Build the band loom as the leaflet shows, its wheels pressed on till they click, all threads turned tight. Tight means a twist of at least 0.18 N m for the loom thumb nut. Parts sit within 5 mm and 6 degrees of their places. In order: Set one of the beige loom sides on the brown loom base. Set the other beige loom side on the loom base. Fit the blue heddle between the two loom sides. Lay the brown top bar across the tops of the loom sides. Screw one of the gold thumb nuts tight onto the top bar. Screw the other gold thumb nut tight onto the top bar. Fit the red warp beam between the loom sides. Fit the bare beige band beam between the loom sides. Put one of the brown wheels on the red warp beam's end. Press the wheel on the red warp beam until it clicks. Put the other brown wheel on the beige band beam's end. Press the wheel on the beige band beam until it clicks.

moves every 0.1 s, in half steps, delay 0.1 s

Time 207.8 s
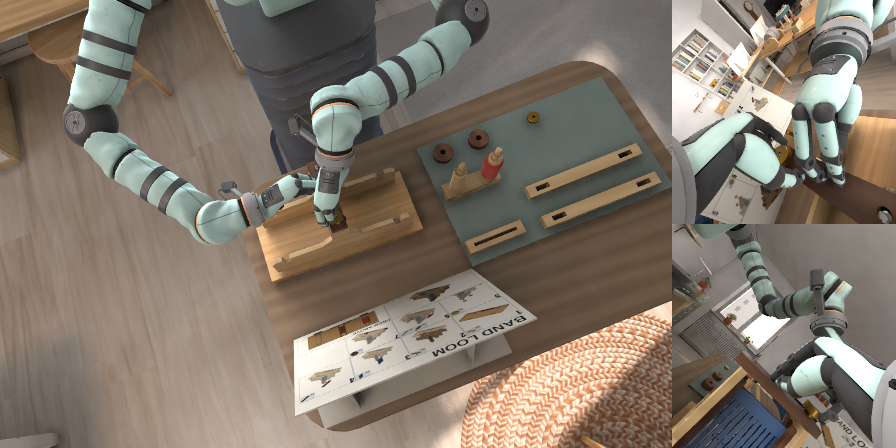C572 R471722339568569525564427525000t511541602i518542605m503544607e373690363 L477720327499600500518500598024t513485605i513432606m505463562e539685398

Lt500496500
Lt500496500
Lt500496500
Lt500496500
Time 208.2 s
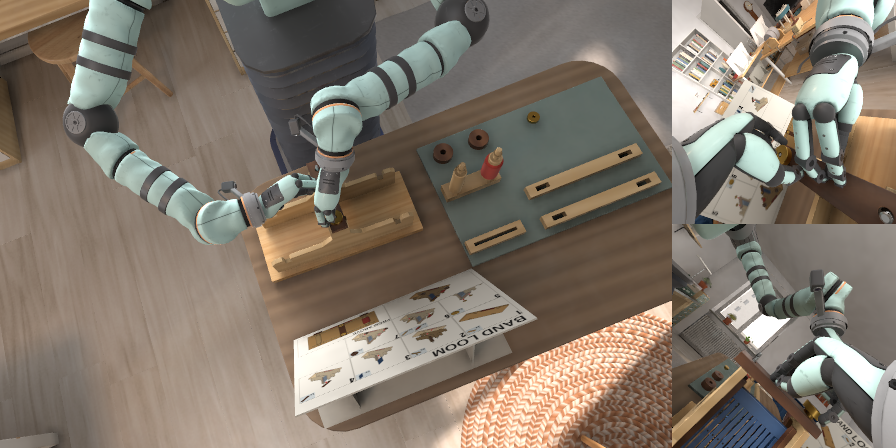C572 R471722339568569525564428525000t511541602i518542605m503544607e373690363 L477720327499600500518500598020t513480605i513432606m505463562e539685398

Lt500496500
Lt500496500
Lt500496500
Lt500496500
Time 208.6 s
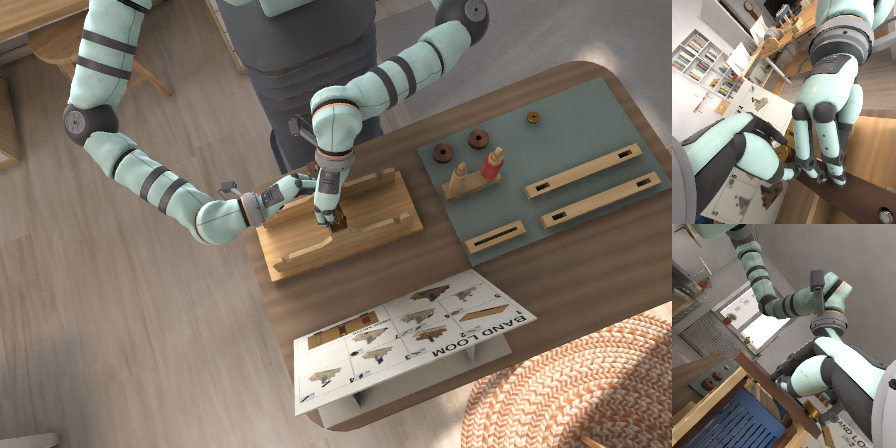C572 R471722339568569525564428525000t511541602i518542605m503544607e373690363 L477720327499600500518500598015t513476605i513432606m505463562e539685398

Lt500496500
Lt500496500
Lt500496500
Lt500496500
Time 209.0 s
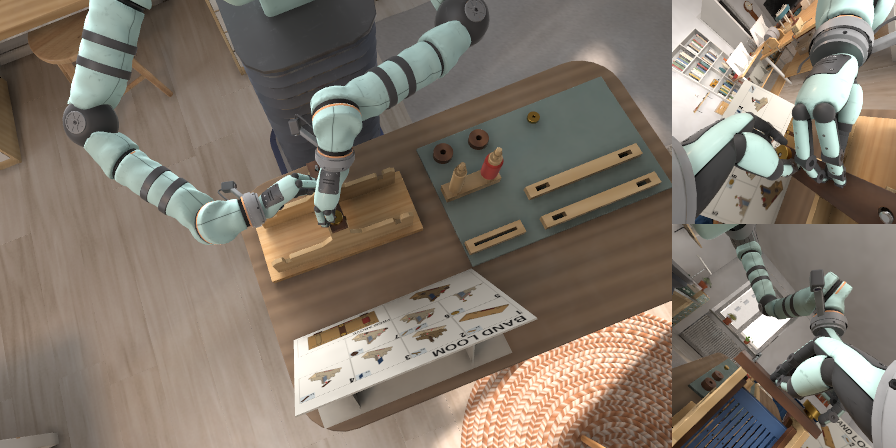C572 R471722339568569525564428525000t511541602i518542605m503544607e373690363 L477720327499600500518500598011t513471605i513432606m505463562e539685398

Lt500496500
Lt500496500
Lt499495500
Lt500496498i500505499
